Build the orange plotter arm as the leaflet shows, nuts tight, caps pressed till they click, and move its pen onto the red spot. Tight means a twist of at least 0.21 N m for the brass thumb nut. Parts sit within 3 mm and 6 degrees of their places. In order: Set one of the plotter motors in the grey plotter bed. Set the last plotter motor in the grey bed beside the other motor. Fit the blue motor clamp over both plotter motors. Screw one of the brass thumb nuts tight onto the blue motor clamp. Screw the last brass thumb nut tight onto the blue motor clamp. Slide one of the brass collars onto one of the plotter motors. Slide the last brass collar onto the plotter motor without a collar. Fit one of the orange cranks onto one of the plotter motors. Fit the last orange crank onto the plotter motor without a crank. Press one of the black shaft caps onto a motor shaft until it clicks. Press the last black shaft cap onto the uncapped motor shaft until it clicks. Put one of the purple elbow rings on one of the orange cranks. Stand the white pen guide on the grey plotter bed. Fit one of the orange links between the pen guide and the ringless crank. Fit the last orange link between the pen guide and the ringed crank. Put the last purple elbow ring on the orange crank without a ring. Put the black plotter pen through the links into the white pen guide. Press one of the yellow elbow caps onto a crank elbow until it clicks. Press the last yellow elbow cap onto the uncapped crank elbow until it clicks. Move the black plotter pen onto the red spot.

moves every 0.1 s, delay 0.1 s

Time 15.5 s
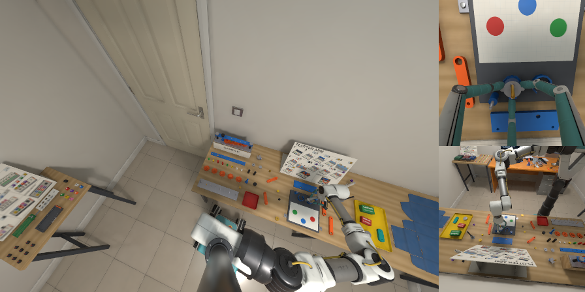C560 R668791301498600501437498578034t500478699i521512699m480511699e638680222

hold
R499499500
hold
hold
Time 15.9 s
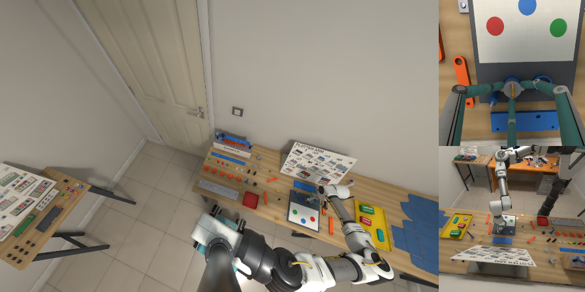C560 R668791301498600501437498578034t500477699i521512699m481511699e639680222

Rt500519495i474482489m524484490
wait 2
R498499499t500513497i483488494m516490495
Rt500503499i496497499m504498499
Rt500499500i501500500m500501500
Rt500499500i501501500m499501500
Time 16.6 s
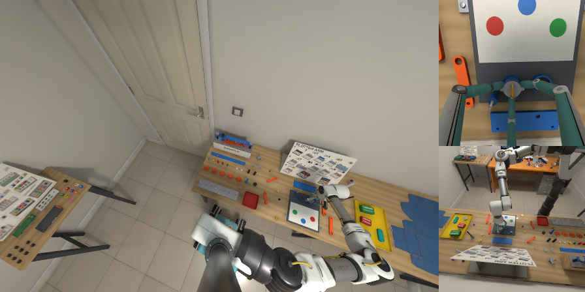C560 R668791301498600501437498578035t500476699i521512699m480511699e638680222

Rt500499500i502501500m499501500
Rt500498500i502501500m498501500
Rt500493500i505503500m493504500
Rt500492500i505503500
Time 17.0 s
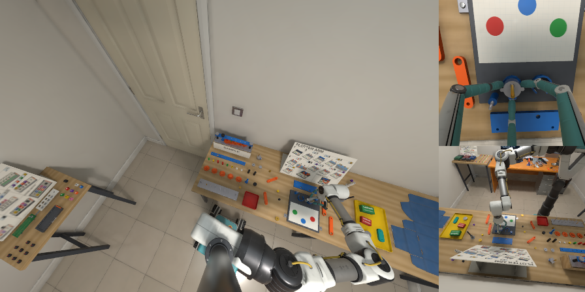C560 R667791301498600501437498578044t500472699i525514700m476514699e638680221

Rt500495500
hold
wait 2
R499486499t500498500i502501500m498501500
R498473500
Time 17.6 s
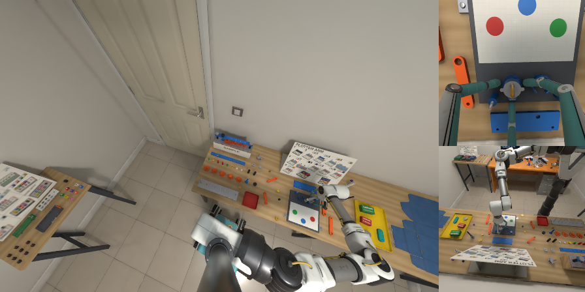C560 R667791301498600501437498578054t500467699i529516700m471517699e638680221

R496456503501499500500i502501500
R491445507
R482438517500497500500
R470440529499496500500
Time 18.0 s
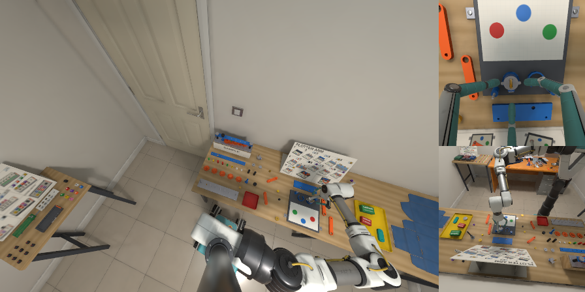C560 R667780302498600501437498577058t500465699i531517700m470517699e639676218

R458455543499495500500e502492527
R449474553499494500500
R443491559500494500500
R441501561500494500500
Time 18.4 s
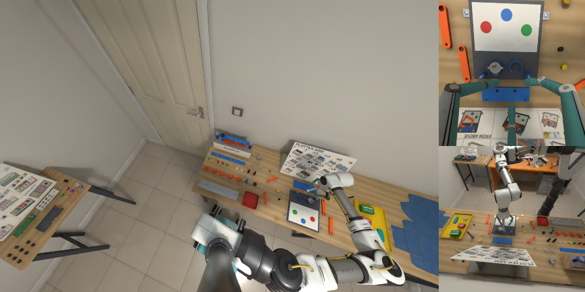C560 R656765314498600501433498574058t500465699i531517700m470517699e640673224

R440505561500494499500
R440507562500494499500
R440508562500494499500e481515561
R440509562500495500500e477513563
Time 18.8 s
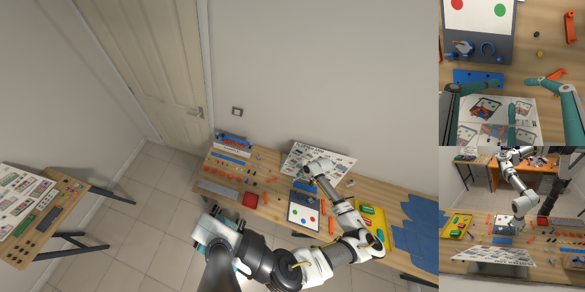C560 R637766333499600500428499569058t500465699i531517700m470517699e637677242

R440508562501495500500e474510562
R439508561501494500500
R439508561501494499500
R440507561501494499500
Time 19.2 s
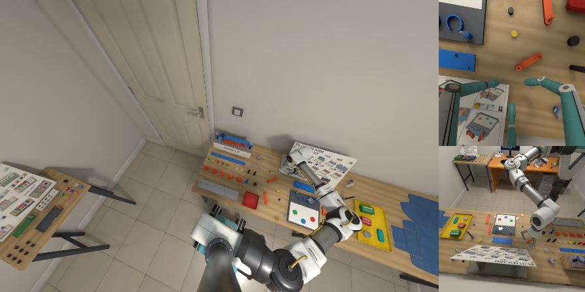C560 R618770353499600500424499565058t500465699i531517700m470517699e629681262

R440508561500494499500
R442507559500494499500
R446507554501494499500
R453506547501495499500e449501547
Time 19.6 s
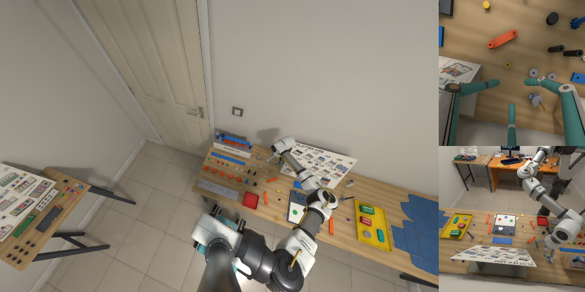C560 R600773373499600500420500560058t500465699i531517700m470517699e614685283

R463504537501496499500
R472502528501497499500
R482501517501498500500
hold
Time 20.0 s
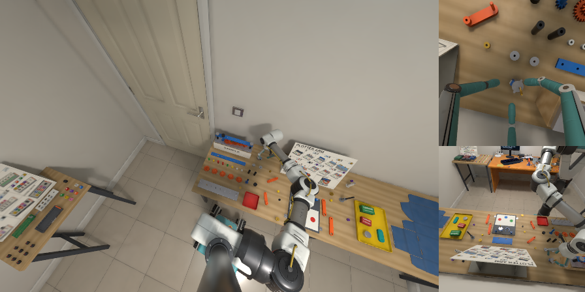C560 R587775386500600500417500555058t500465699i531517700m470517699e600685296

hold
hold
hold
hold
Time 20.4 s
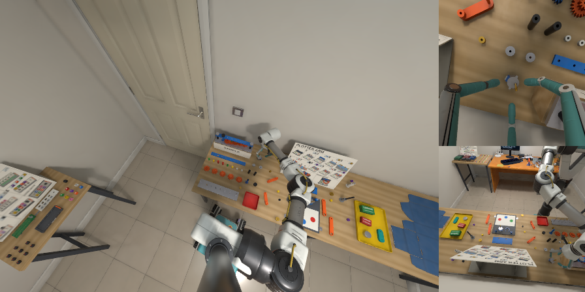C560 R585775388500600500416499554058t500465699i531517700m470517699e597685297

hold
R499499499
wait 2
R500507501
R500515503500499499500
R499526502
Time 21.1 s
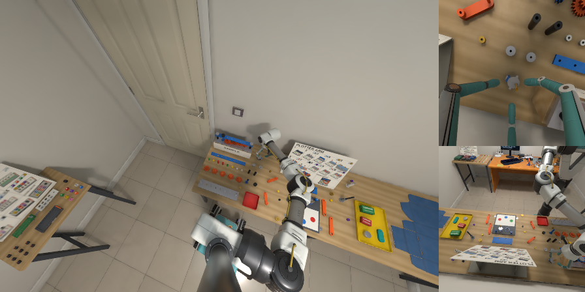C560 R585776388500600500416499555058t500465699i531517700m470517699e597685298

R499532502
R499535500
R499534499
R498528499
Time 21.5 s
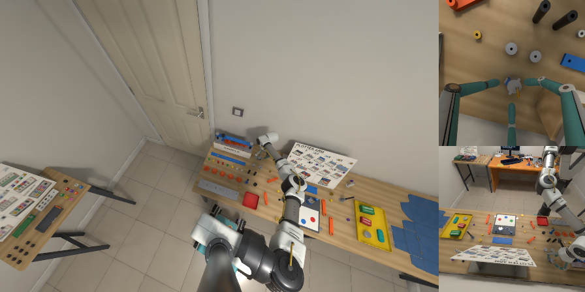C560 R586787389500600500416500554058t500465699i531517700m470517699e591690299

R499521499
R498513499
hold
hold
